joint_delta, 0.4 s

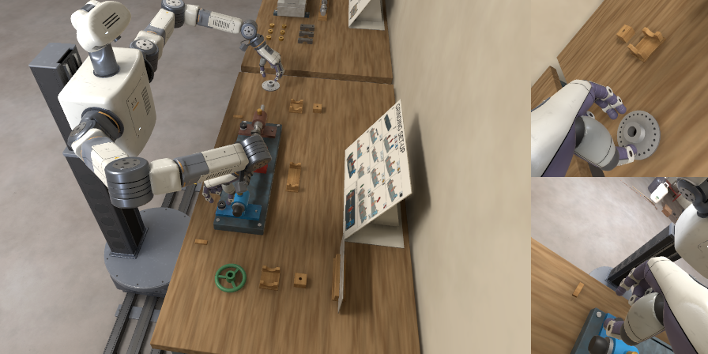R joints 119 45 -122 92 -46 108 42, 446 -279 183, 0 0 -100, -100 1 0, 22, tips 15 21 124, 15 72 125, 6 44 74, -10 40 66, -21 39 60. L joints 74 92 -86 90 106 -43 -25, 485 556 53, 0 0 -100, -97 26 0, 45, tips 15 -17 124, 24 -77 125, 6 -77 125, -10 -40 66, -21 -39 60. Torso joints 636. Base. Camera 691 -1043 1145, -10 67 -74, 99 14 0

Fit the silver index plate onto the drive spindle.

R500500500500500500500499t500500500i500500500m500500500r500500499l501500499 L496499497500498508504501t501501500i500500500m500501499r500500500l500500499 B500500500
